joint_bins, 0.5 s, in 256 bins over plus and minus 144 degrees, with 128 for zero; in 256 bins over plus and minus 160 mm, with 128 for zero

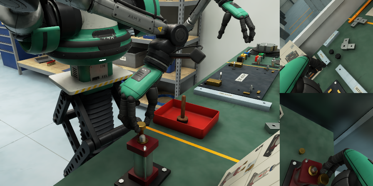R joints 117 22 -119 104 102 -103 170, 410 -126 144, 0 1 -100, -12 -99 -1, 18, tips 14 29 124, 24 62 126, 6 62 125, -10 43 56, -22 42 51. L joints -15 52 61 130 74 -103 6, 315 447 258, 1 0 -100, -100 0 -1, 96, tips 15 12 123, 21 -106 124, 4 -106 125, -12 -107 122, -28 -104 102. Torso joints 318. Base. Camera 777 -443 435, -69 60 -40, 66 75 -2

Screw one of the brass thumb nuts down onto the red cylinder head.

131 132 127 138 116 134 113 62 126 118 130 129 136 130 128 135 130 128 128 128 128 128 128 128 128 128 128 128 128 128 255 128 128 128 128 128 128 128 128 128 128 128 128 128 128 128 129 128 128 128
